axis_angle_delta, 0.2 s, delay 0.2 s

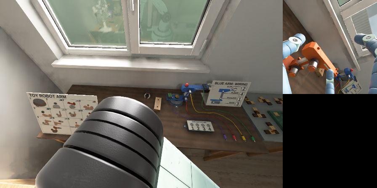R 287 348 240, 100 1 -7, 4 -85 52, 101, tips 0 -59 147, 50 29 147, -51 29 146. Base. Camera 52 214 724, 63 4 -78, 6 -100 0

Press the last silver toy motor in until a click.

position: 0.9 -0.4 0.0; rotation: 0.47 0.89 0.01 1.8; gripper: 10.1; thumb: 0.0 0.0 0.0; index: 0.0 0.0 0.0; middle: 0.0 0.0 0.0
